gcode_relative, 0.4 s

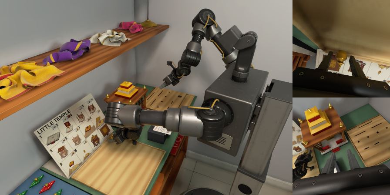R 488 -94 310, 64 -4 -77, -6 -100 0, 34. L 647 238 27, 80 15 -57, -19 98 0, 50. Base. Camera -88 866 884, 51 -69 -51, -80 -60 0

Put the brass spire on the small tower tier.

T2 G91 G1 X0.4 Y0.2 Z-0.5 A0.1 B0.0 C0.2 S9.8
